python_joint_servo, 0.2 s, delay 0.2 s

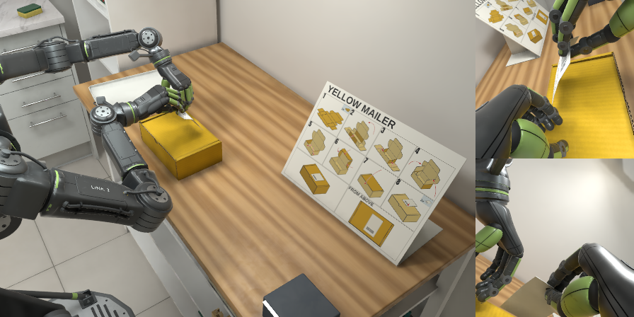R joints 53 10 -78 108 150 89 -104, 532 53 1043, 76 2 -65, 65 2 76, 0, tips 15 42 123, 20 52 125, 5 53 124, -12 49 120, -28 51 109. L joints 68 34 -60 68 96 -74 -32, 566 145 973, -19 -10 -98, -47 88 0, 21, tips 15 -29 125, 21 -65 126, 4 -65 125, -12 -65 122, -27 -67 109. Torso joints 459. Base. Camera 84 -947 1761, 42 64 -65, 83 -55 0
right.servo_j([0.928, 0.177, -1.362, 1.888, 2.611, 1.556, -1.824])
right.gripper.move(0.000)
right.move_thumb(0.015, 0.042, 0.123)
right.move_index(0.020, 0.052, 0.125)
right.move_middle(0.005, 0.053, 0.124)
right.move_ring(-0.012, 0.049, 0.120)
right.move_little(-0.028, 0.051, 0.109)
left.servo_j([1.193, 0.594, -1.049, 1.195, 1.683, -1.284, -0.561])
left.gripper.move(0.021)
left.move_thumb(0.015, -0.029, 0.125)
left.move_index(0.021, -0.065, 0.126)
left.move_middle(0.004, -0.065, 0.125)
left.move_ring(-0.012, -0.065, 0.122)
left.move_little(-0.027, -0.067, 0.109)
torso.move(0.459)
base.move(0.000, 0.000, 0.000)

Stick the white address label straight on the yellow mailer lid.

right.servo_j([0.923, 0.160, -1.369, 1.859, 2.601, 1.542, -1.812])
right.move_thumb(0.017, 0.051, 0.120)
right.move_index(0.020, 0.044, 0.121)
right.move_middle(0.005, 0.050, 0.123)
left.move_thumb(0.015, -0.029, 0.124)
left.move_index(0.021, -0.065, 0.125)
